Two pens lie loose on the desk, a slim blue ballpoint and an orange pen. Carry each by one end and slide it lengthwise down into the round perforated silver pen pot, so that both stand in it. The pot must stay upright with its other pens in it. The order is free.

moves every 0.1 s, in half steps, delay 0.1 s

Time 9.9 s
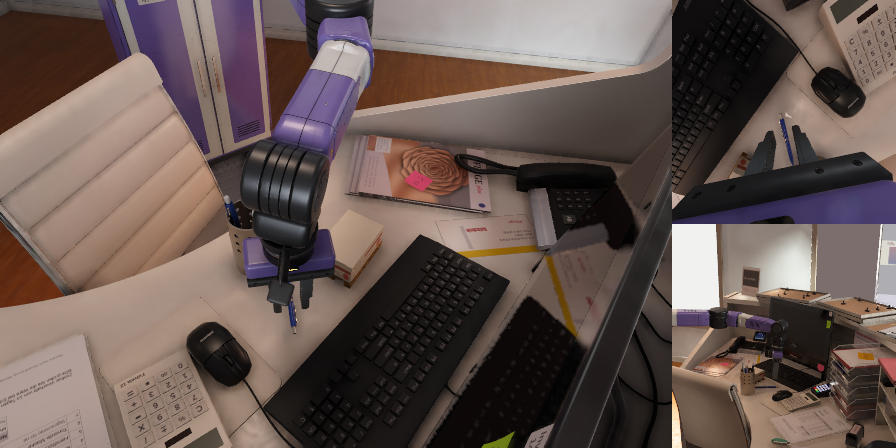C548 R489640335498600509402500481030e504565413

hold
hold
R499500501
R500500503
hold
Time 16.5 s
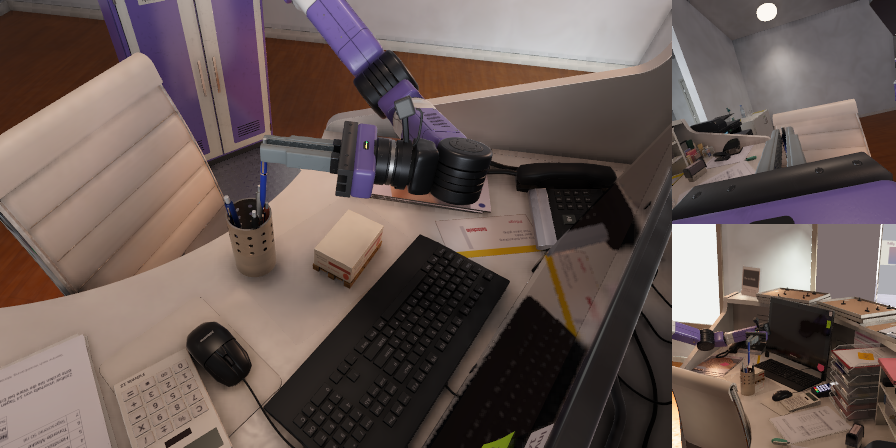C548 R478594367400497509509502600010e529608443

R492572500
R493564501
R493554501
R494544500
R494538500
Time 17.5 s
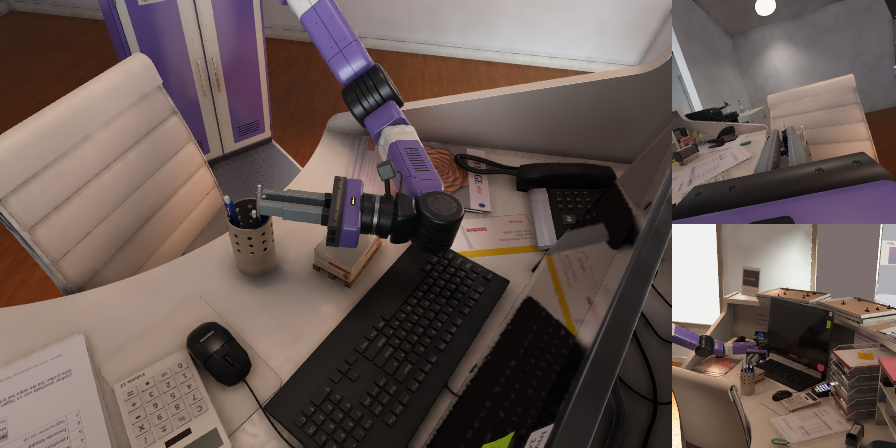C548 R476615367400497509509502600014e524613443

hold
hold
R503478500500500494500
R508454500499500487540
R514438501498500474540
R516428499497500464540
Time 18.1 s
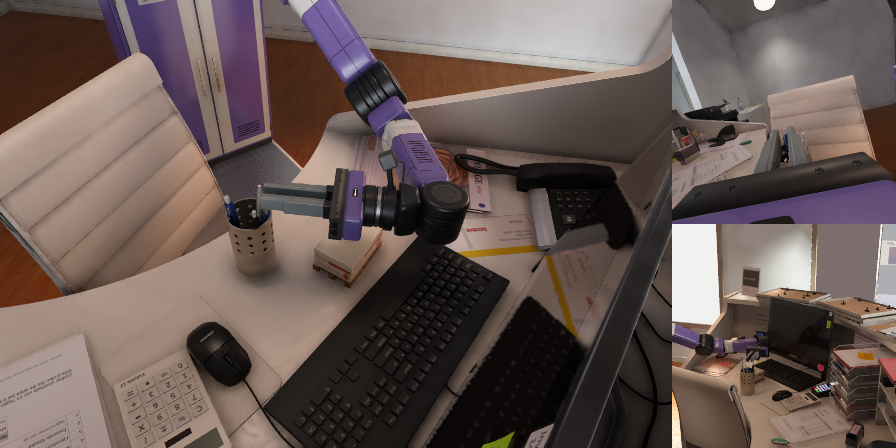C548 R477611366400501509509502600014e526611443

R517420498497500470540
R517422498498500483540
R514432501499500493540
R508446500500500497523
R504470499
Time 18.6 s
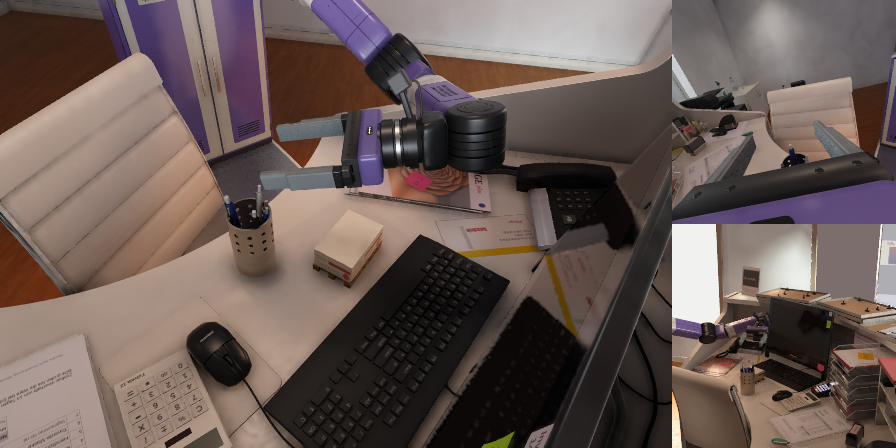C548 R482590366403524509509501600110e535595441

hold
R499498501
hold
hold
hold
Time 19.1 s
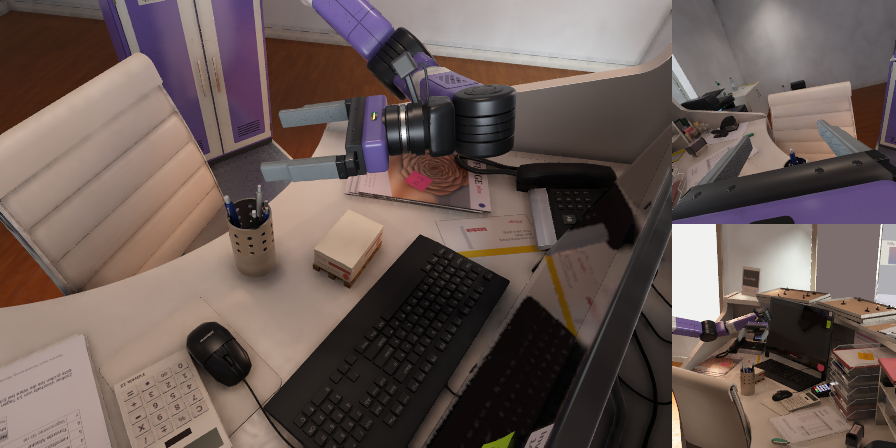C548 R482587366403524509509501600110e535594441

hold
hold
hold
hold
hold
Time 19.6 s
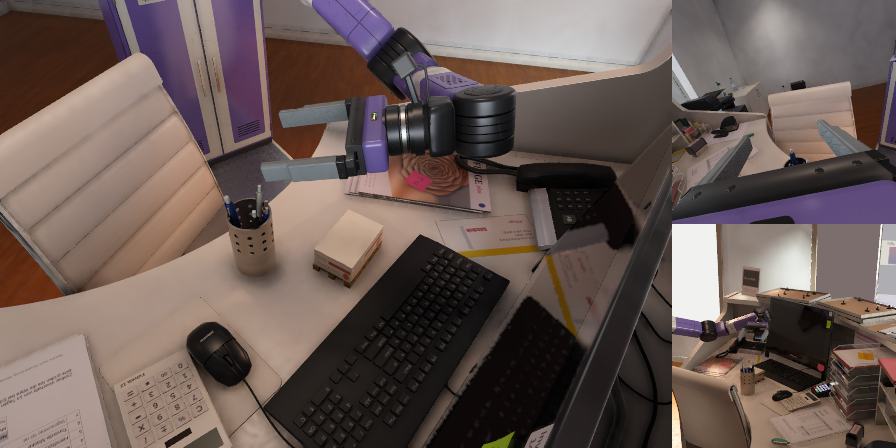C548 R482587366403523509509501600110e535594441

hold
hold
hold
hold
hold
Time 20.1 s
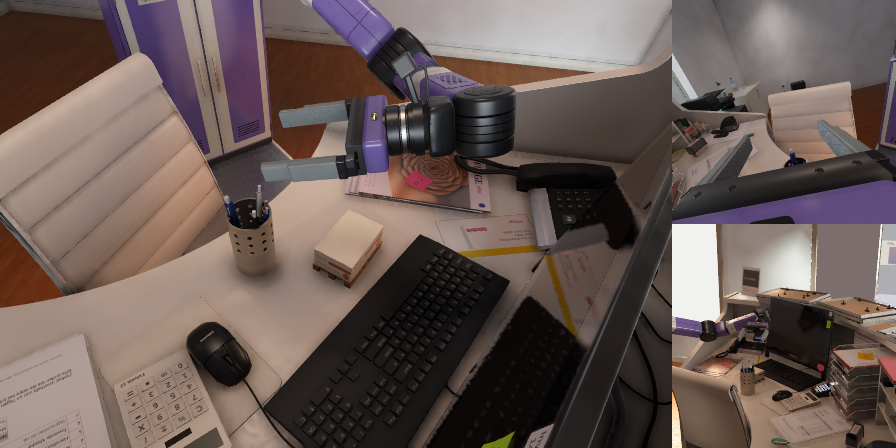C548 R482587366403523509509501600110e535594441

done
